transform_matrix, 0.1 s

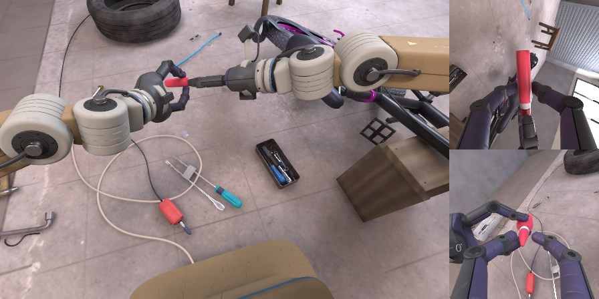R 578 -65 520, 58 71 -41, 50 -70 -50, 21, tips 0 -19 146, 0 19 147. L 603 -31 503, 72 -54 -43, 53 3 85, 14, tips 0 16 145, 0 -15 146. Camera 211 -19 851, 48 -14 -87, -27 -96 0
right matrix: 0.640 0.504 0.581 0.578 -0.087 -0.703 0.706 -0.065 0.764 -0.502 -0.406 0.520; gripper: 0.021; thumb: 0.000 -0.019 0.146; index: 0.000 0.019 0.147
left matrix: 0.450 0.527 0.721 0.603 0.839 0.029 -0.544 -0.031 -0.308 0.849 -0.429 0.503; gripper: 0.014; thumb: 0.000 0.016 0.145; index: 0.000 -0.015 0.146

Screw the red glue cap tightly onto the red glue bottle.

right matrix: 0.563 0.573 0.595 0.578 -0.015 -0.713 0.701 -0.066 0.826 -0.403 -0.393 0.521; gripper: 0.010; thumb: 0.000 -0.013 0.146; index: 0.000 0.014 0.147
left matrix: 0.450 0.527 0.721 0.603 0.839 0.029 -0.544 -0.030 -0.308 0.849 -0.429 0.503; gripper: 0.000; thumb: 0.000 0.002 0.139; index: 0.000 0.007 0.136
